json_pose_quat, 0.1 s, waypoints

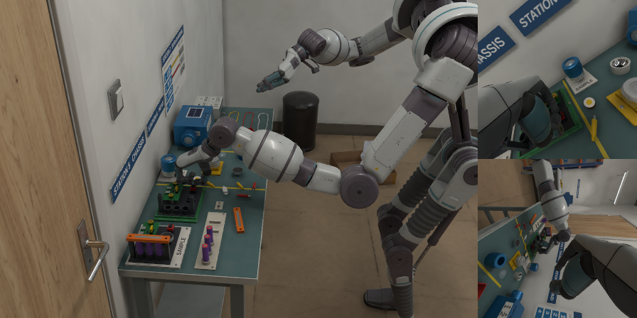R 610 -82 1073, 85 6 -53, 0 100 10, 12, tips 21 35 153, 23 81 154, 9 54 92. L 818 235 839, 0 1 -100, -100 0 0, 0, tips 24 -45 132, 28 -69 134, 8 -55 92. Base. Camera 504 1614 1807, 10 -85 -52, -99 -11 -1
{"right": {"position": [0.610, -0.082, 1.073], "rotation": [0.482, 0.022, 0.875, 0.044], "gripper": 0.012, "thumb": [0.021, 0.035, 0.153], "index": [0.023, 0.081, 0.154], "middle": [0.009, 0.054, 0.092]}, "left": {"position": [0.818, 0.235, 0.839], "rotation": [0.002, -0.708, 0.707, 0.003], "gripper": 0.000, "thumb": [0.024, -0.045, 0.132], "index": [0.028, -0.069, 0.134], "middle": [0.008, -0.055, 0.092]}, "base": [0.000, 0.000, 0.000]}

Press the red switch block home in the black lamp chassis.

{"right": {"position": [0.609, -0.081, 1.073], "rotation": [0.482, 0.018, 0.875, 0.040], "thumb": [0.021, 0.036, 0.153], "index": [0.024, 0.080, 0.154]}, "left": {"position": [0.818, 0.235, 0.832], "thumb": [0.024, -0.046, 0.133], "index": [0.028, -0.071, 0.135], "middle": [0.008, -0.055, 0.093]}}
